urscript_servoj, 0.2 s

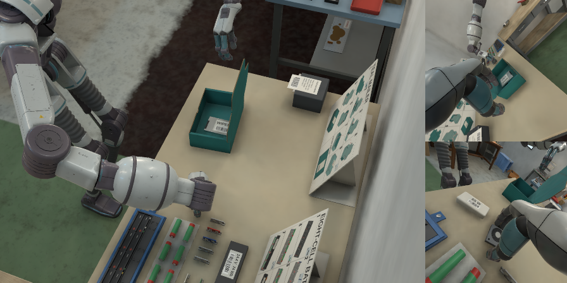R joints 99 53 -104 73 130 -71 -105, 688 -363 840, 0 0 -100, -35 94 0, 74, tips 22 10 153, 30 105 154, 6 105 154. L joints 56 58 -36 117 94 -65 -55, 609 189 1011, 28 -14 -95, 3 99 -14, 57, tips 21 -19 154, 29 -96 155, 6 -96 155. Torso joints 501. Base. Camera 1093 -1195 2352, -23 57 -79, 94 34 -3
servoj([1.7277, 0.9323, -1.8120, 1.2804, 2.2627, -1.2347, -1.8268]) # right
rq_move(97) # right
set_thumb([0.022, 0.010, 0.153]) # right
set_index([0.030, 0.105, 0.154]) # right
set_middle([0.006, 0.105, 0.154]) # right
servoj([0.9858, 1.0038, -0.6222, 2.0371, 1.6356, -1.1311, -0.9683]) # left
rq_move(134) # left
set_thumb([0.021, -0.019, 0.154]) # left
set_index([0.029, -0.096, 0.155]) # left
set_middle([0.006, -0.096, 0.155]) # left
set_torso([0.501])
set_base([0.000, 0.000, 0.0000])

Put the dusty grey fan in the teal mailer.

servoj([1.7244, 0.9298, -1.8126, 1.2758, 2.2590, -1.2310, -1.8282]) # right
rq_move(137) # right
set_thumb([0.022, 0.015, 0.153]) # right
set_index([0.030, 0.099, 0.154]) # right
set_middle([0.006, 0.100, 0.154]) # right
servoj([0.9876, 1.0022, -0.6227, 2.0359, 1.6350, -1.1323, -0.9677]) # left
rq_move(133) # left
set_thumb([0.021, -0.019, 0.153]) # left
set_middle([0.006, -0.097, 0.154]) # left
set_base([0.000, 0.000, -0.0002])
